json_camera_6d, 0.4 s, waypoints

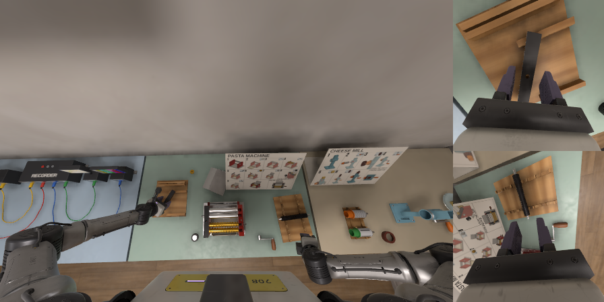R 351 399 672, 28 8 96, 2 100 -9, 30. L -363 299 886, 21 0 98, 87 47 -18, 46. Base. Head 0 69. Camera 1875, 0 -36 -93
{"right": {"position": [0.351, 0.399, 0.672], "rotation": [0.961, -0.040, -0.274, 0.016, 0.996, -0.088], "gripper": 0.030}, "left": {"position": [-0.363, 0.299, 0.886], "rotation": [0.456, -0.885, -0.100, 0.866, 0.466, -0.183], "gripper": 0.046}, "base": [0.000, 0.000, 0.000], "head": [0.002, 1.200]}

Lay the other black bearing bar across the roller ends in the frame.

{"right": {"position": [0.351, 0.399, 0.672], "rotation": [0.964, -0.038, -0.262, 0.019, 0.997, -0.077], "gripper": 0.030}, "left": {"position": [-0.360, 0.298, 0.904], "rotation": [0.456, -0.884, -0.099, 0.866, 0.467, -0.181], "gripper": 0.046}, "base": [0.000, 0.000, 0.001], "head": [0.005, 1.200]}
